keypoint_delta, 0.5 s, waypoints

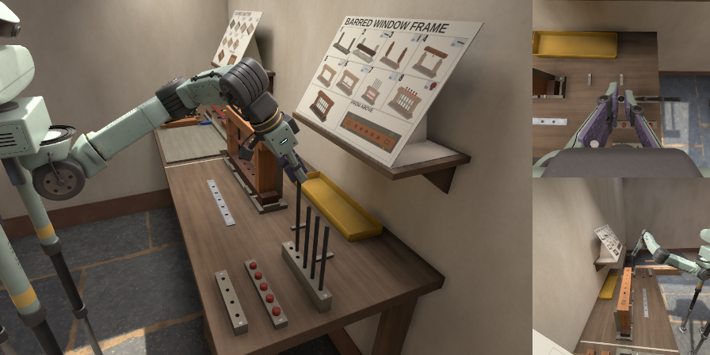R 73 339 643, 46 86 19, 38 0 -92, 9. Base. Camera 622, 0 48 88, 100 0 0

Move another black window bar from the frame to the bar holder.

R502503488503500491496500508
